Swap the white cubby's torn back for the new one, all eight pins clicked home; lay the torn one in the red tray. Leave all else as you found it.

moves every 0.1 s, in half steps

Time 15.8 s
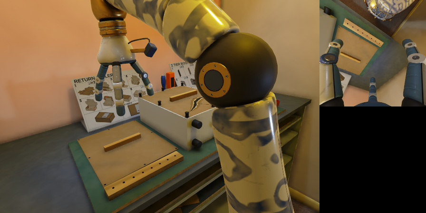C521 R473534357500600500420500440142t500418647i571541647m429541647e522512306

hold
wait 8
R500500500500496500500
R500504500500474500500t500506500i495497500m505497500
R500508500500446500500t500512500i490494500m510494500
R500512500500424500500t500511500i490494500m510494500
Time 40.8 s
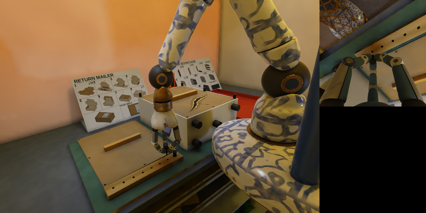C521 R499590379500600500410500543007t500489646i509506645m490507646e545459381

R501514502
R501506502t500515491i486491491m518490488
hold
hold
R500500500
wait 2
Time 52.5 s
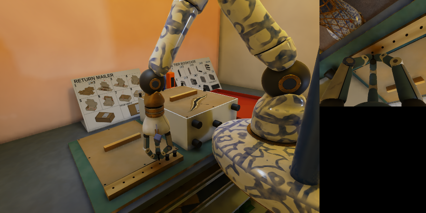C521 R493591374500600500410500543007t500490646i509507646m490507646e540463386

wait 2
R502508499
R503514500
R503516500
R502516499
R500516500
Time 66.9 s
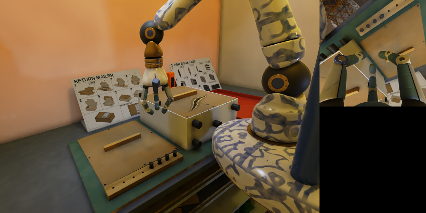C521 R494558399499600500411499546032t500476646i521512646m479512646e563453389

R536476626500532497500
R538490630500544497500
R539498629502554499500
R539500629502558499500
R539500629502560499500e504514549
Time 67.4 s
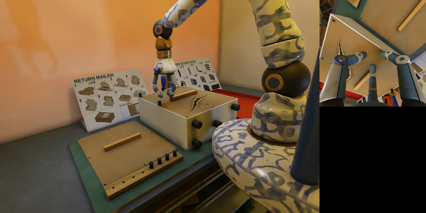C521 R504555432500600499439501580032t500476646i521512646m479512646e566454396

R540502630503562500500
R540500630503562500500
R538500627502560499500
R538500630502560499500
R539502629503560500500
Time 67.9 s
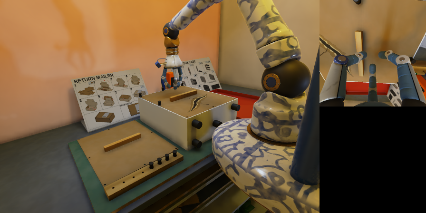C521 R514556466500600499491501600032t500476646i521512646m479512646e566461411

R539500629503560500500
R538500627503560500500
R538500630503562500500
R536500628503562500500
R534500620502558499500
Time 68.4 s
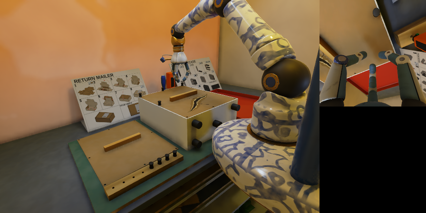C521 R524555500500600499545501589032t500476646i521512646m479512646e563474428

R529504611502554499500
R522514586503544500500
R515524563504534499500
R508524535503520500500
R501520514503510500500
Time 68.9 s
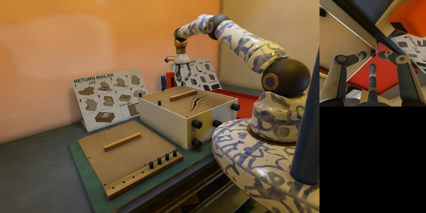C521 R529560517500600499570501571032t500476646i521512646m479512646e560494442

R500510503
R499504498
R500502500500500500500
hold
hold
hold
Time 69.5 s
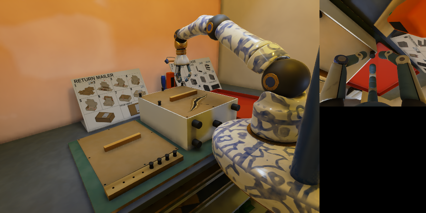C521 R529561517500600500571500570032t500476646i521512646m479512646e560494442

R499514498t500505500i496497500m504498500
R497526500t500511500i491495500m509495500
R497528500t500511500i490494500m510494500
R500522500t500501499i498499499m502499499
R502512499t500505497i492495496m508496496
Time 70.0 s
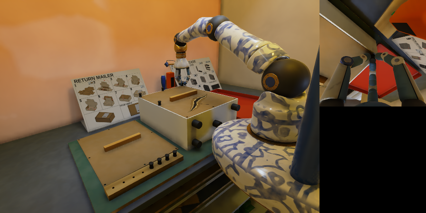C521 R529566517500600500571500570014t500485646i513507646m486508647e560495442

R500506500t500510495i487493493m513492492
Rt500513495i486492492m515491492
Ri487493493
Rm514492492
Rt500510495i487492492
Ri486492492
R500500500500498500500i486492491m515491491
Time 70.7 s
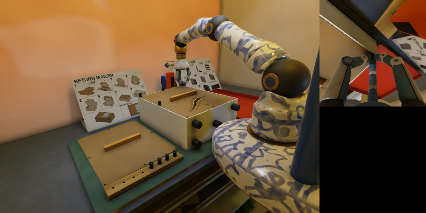C521 R529567517500600500571500570007t500489645i510506645m489506645e560495442

R500496500500492500500t500511494
R500494500500480500500i485492491m516491491
R500492500500450500500i485491490m516491490
R500492500500422500500
R500490500500408500500
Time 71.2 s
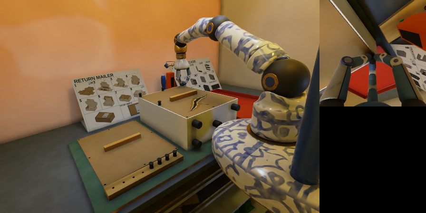C521 R529567517500600500544500590007t500488645i509506645m489506645e561495443

R500490500500404500500
R500490500500404500500
R500492500500404500500
R500492500500404500500t500512494m517492490e516504507
R502494499497404500500
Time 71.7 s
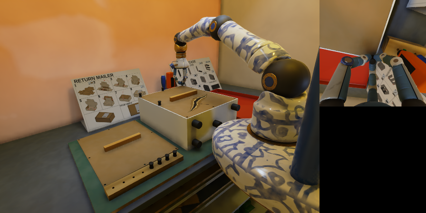C521 R529565517500600500459500591007t500488645i509506645m489506645e564495444

R500496500497404500500
R500496500500410500500
R500496500500432500500
R500494500500458500500
R500498500500480500500
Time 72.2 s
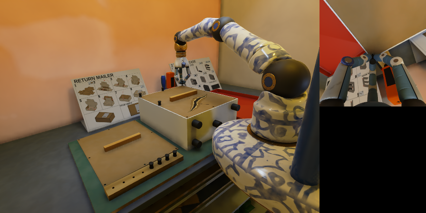C521 R529564517500600500412500547007t500489645i509506645m489506645e566496445

hold
hold
hold
R500482497
R497464490i486491491m517493490
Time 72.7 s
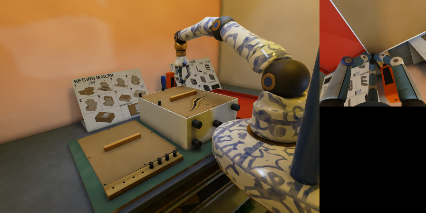C521 R529562517500600500410500543007t500489645i509506645m489506645e566495445

R489458465
R478464435
R468476402
R460490380
R457498370
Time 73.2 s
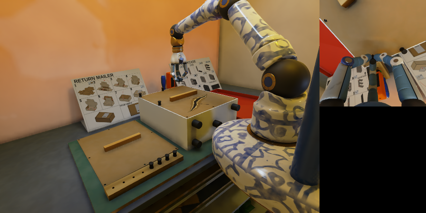C521 R523556498500600501410500543007t500489645i510506645m490506645e568477432

R456498365
R457498367
R454498366e500452438
R454500369
R456500368
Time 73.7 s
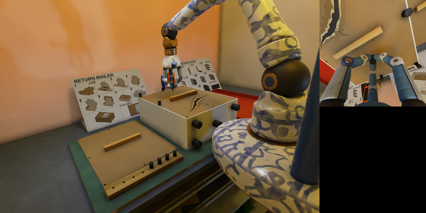C521 R510556460500600501410500543007t500489645i510506645m490506645e568461414

R456500368
R454498366
R453498368
R454498369
R455500371
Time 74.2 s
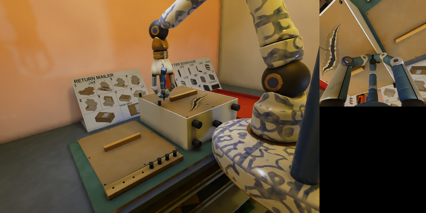C521 R499556425501600501410500543007t500489645i510506645m490506645e565455399

R456502368
R457508370
R457516372
R458534377
R459552381
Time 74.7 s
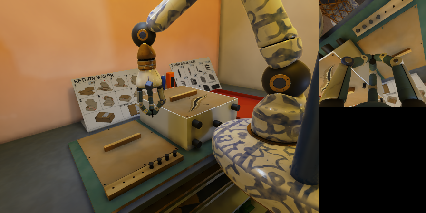C521 R488561391501600501410501543007t500489645i510506645m490506645e558455391

R461568387
R464576394
R468582405
R471582421
R481580448
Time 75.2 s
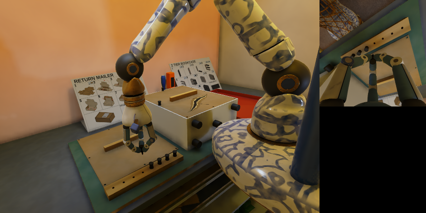C521 R480579367501600500410501543007t500489645i510506645m490506645e538465388

R491572474500500503500e453536497
R496550493
R500530500
R501512502
R501506502
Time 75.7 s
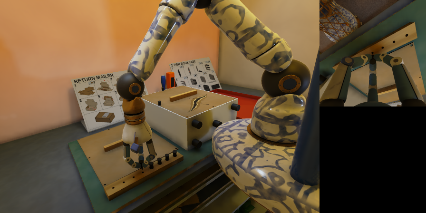C521 R479591364500600500410500543007t500489645i510506645m490506645e531470388

hold
Ri485492491m517492489
hold
hold
R500506503
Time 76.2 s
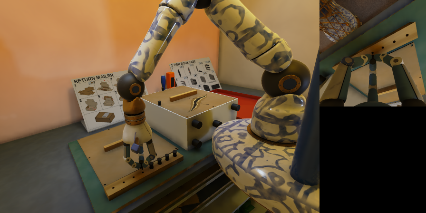C521 R479592364500600500410500543007t500489645i509506645m490506645e531471388

R500514503
R501516502
R500514500
R500514500
R500516500
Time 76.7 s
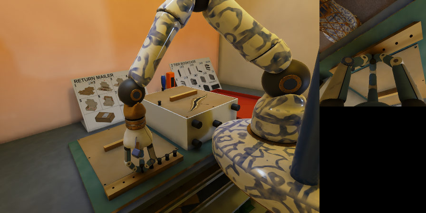C521 R479596364500600500410500543007t500489645i510506645m490506645e528472388

R500516500
R500512500
R500506500
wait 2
Rt500506497i492496496m509496495
R501500502t500501500i499500500m501500500
Rt500499500i501500500m499500500
R498500501t500498500i501501500m499501500
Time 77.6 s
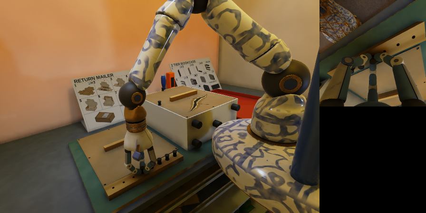C521 R479597364500600500410500543009t500488645i511507645m489507646e527473387

R498498501t500498500i502501500m499501500
R500494500t500498500i502501500m498501500
R501476502t500491500i508505500m492505500
R502454506t500491501i508505501m492504501
R506426526t500492501i507504501
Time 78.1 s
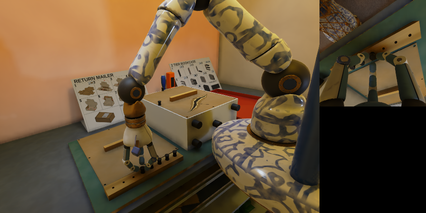C521 R479593365500600500410500543025t500479646i517510645m482511646e530471388

R508408550i504502501
R513404578m498501500
R515410597
R516416607499504498500m499501500
R517418611499510498500
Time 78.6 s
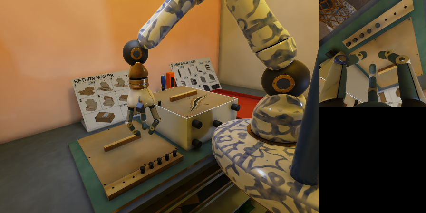C521 R482569385500600500410500544032t500476646i521512646m479512646e549460393

R518430615502526499500
R520442621502540499500
R521462628500556500500
R520478631500564500500
R521490636502570499500e503514541
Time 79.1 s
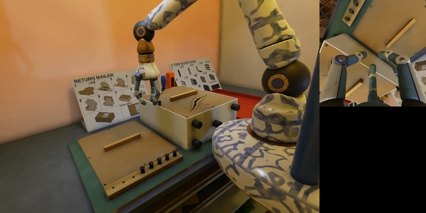C521 R487556417499600499433500575032t500476646i521512646m479512646e558458398

R521496636502570499500
R522500633502570499500
R520500634502570499500
R521500636503570500500
R520502634503568500500
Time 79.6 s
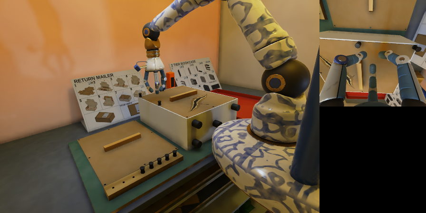C521 R492555453500600499491501600032t500476646i521512646m479512646e555464411

R521500636503570500500
R520500634503570500500
R519500627503570500500
R518504612503566500500
R513514591503556500500
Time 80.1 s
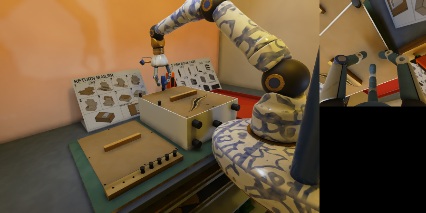C521 R498556487500600499553501585032t500476646i521512646m479512646e550479426

R508524566503544500500
R504524536503528500500
R500520513501514502500
R500512503
hold
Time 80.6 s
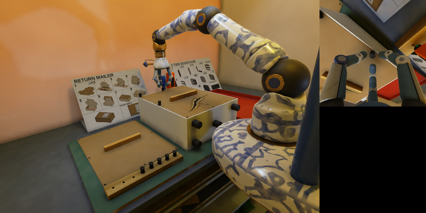C521 R499561496500600500571501570032t500476646i521512646m479512646e547487432

R500502500502500499500
hold
hold
hold
R500512497t500505500i496497500m504497500
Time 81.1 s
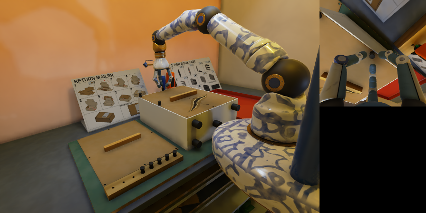C521 R499561496500600500571500570032t500476646i521512646m479512646e547487431

R500526497t500511500i491494500m509495500
R500528497t500512500i490494500m510494500
R499520498t500503500i497499500m503498500
R500510500t500504498i494497497m506496497
R500506500t500509495i488493493m512493493
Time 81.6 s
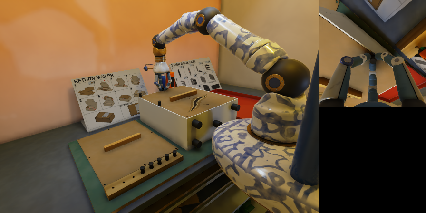C521 R499567496500600500571500570013t500486646i512507646m487507646e547488432

Rt500516492i481489488m519489488
Rt500511495i486492492m514492492
Ri486492492m514492492
Rt500510495
Ri485492491
R500500500500498500500t500511494m515491491
R500496500500492500500i485491491
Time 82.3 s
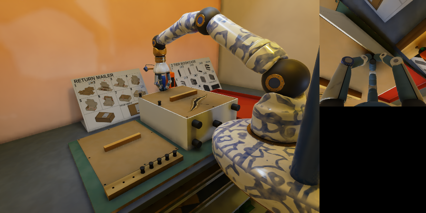C521 R499567496500600500571500571007t500489645i510506645m489506645e547488432

R500494500500480500500t500512494i485491490
R500492500500450500500i484491490m516491490
R502492499500422500500
R502490499498408501500
R500490500499404498500
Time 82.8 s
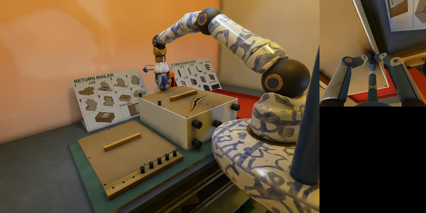C521 R499566496500600500519500598007t500489645i509506645m489505645e549488433

R500490500499404498500e516506513
R502490499500404500500
R503492500498406501500
R500492500500406500500
R500492500500404500500
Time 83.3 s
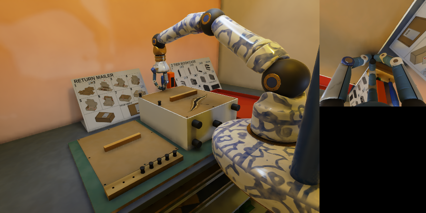C521 R498565496500600500437500578007t500489645i509506645m489505645e552489436

R502494499500408500500t500512493i485490490m518492489
R500494500499430498500
R500494500499458498500
R500496500500480500500
hold
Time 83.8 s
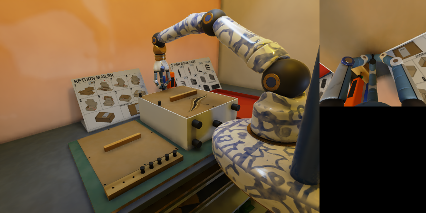C521 R499564496500600500409500542007t500489645i509506645m489506645e554490437

hold
R500484497
R498468491
R494458468
R490462441
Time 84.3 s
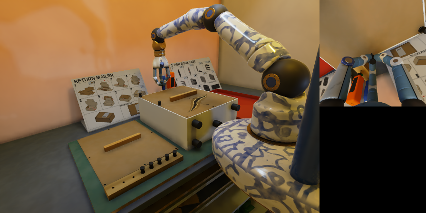C521 R498558491500600500409500542007t500489645i509506645m489506645e555486435

R483476408
R477490384
R473498374e512442446
R472498370
R474498368
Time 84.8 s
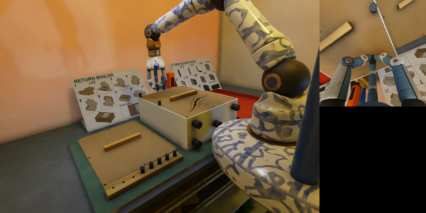C521 R492556460500600501409500542007t500489645i509506645m489506645e558470421

R474500371
R474500371
R474498371
R474498371
R474502371i485489490m518493490
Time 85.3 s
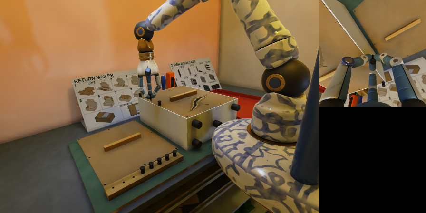C521 R485556426500600501409500542007t500489645i509506645m489506645e557461406

R475510373
R473518374
R475530375
R476540380
R476548383
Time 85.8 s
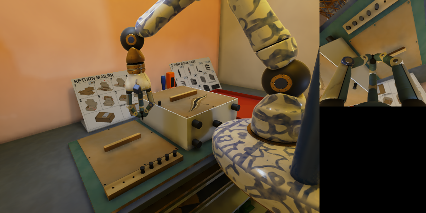C521 R478563393501600501409500542007t500489645i510505645m490506645e550460396

R477554384498500501500
R475558385
R477558387e441530476
R480562397
R484564417
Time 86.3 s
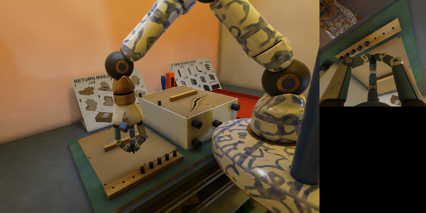C521 R473579364501600500409501542007t500489645i510505645m490506645e535467389

R489564449i484490489m516492490
R495560475
R498544491
R502526499
R502512499
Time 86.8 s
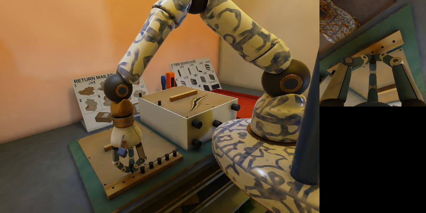C521 R472591359500600500409501542007t500489645i510505645m490506645e526474386

R501504502
hold
hold
R500500500
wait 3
R500506500
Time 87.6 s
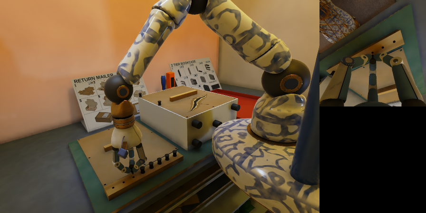C521 R472591359500600500409500542007t500489645i510505645m490506645e526474386

R500514500
R500516500
R500514500
R501516502
R501518502
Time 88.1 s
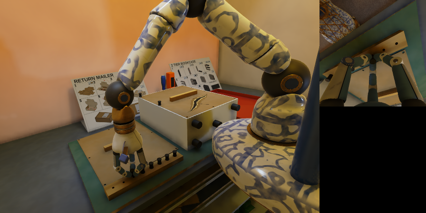C521 R472596359500600500409500542007t500489645i510505645m490506645e524476385

R500514500
R500510500
R500506500
Rt500512494i484491490m516491490
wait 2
R501502502t500506497i492495495m508496495
R501500502t500500499i499500500m501500500
Rt500499500i501500500m499501500
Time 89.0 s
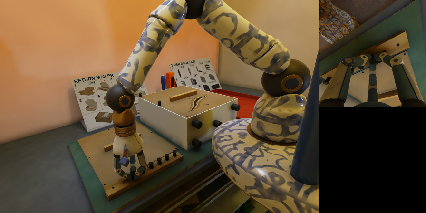C521 R472597359500600500409500542008t500488645i510506645m489506645e523477385

R500498500t500499500i501501500m499501500
Rt500498500i502501500m499501500
R500494500t500498500i502501500m498501500
R501478502t500491500i509505500m492505500
R501458504t500491501i508505501m492505501
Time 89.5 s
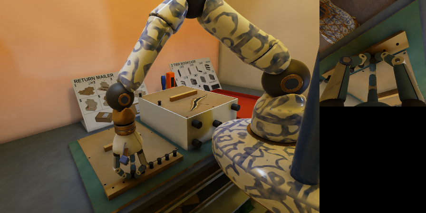C521 R472595359500600500409500542017t500483646i514508646m486508645e524476385

R500436526t500492501i507504501
R499422552
R498424585
R497434606500502500500
R496442618500510500500m499500500e542484548
